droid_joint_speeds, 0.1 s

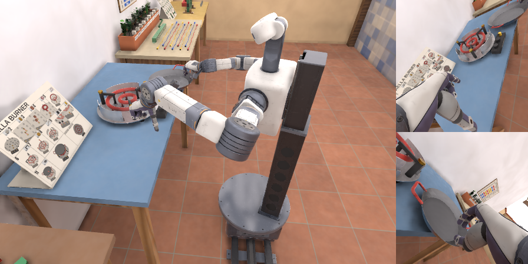R joints 63 46 -64 127 10 -102 64, 569 -230 108, 39 -33 -86, 88 -14 46, 24, tips 15 27 124, 24 67 125, 6 67 125, -10 40 66, -21 39 60. L joints 32 114 -17 116 117 -58 -2, 420 410 222, 0 -1 -100, -94 33 -1, 71, tips 15 12 123, 15 -106 124, 6 -43 75, -10 -40 66, -21 -39 59. Torso joints 557. Base. Camera -112 1050 819, 34 -70 -63, -90 -43 -1

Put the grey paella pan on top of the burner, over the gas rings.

[0.00, 0.00, 0.00, 0.00, 0.00, 0.00, 0.00, 0.72, 0.000, -0.024, 0.008, 0.000, 0.041, 0.010, -0.001, -0.026, -0.010, 0.000, 0.000, 0.000, 0.000, 0.000, 0.000, 0.00, 0.00, 0.00, 0.00, 0.00, 0.00, 0.00, 0.26, 0.000, 0.000, 0.000, 0.000, 0.000, 0.000, 0.000, 0.000, 0.000, 0.000, 0.000, 0.000, 0.000, 0.000, 0.000, 0.000, 0.000, 0.000, 0.00]
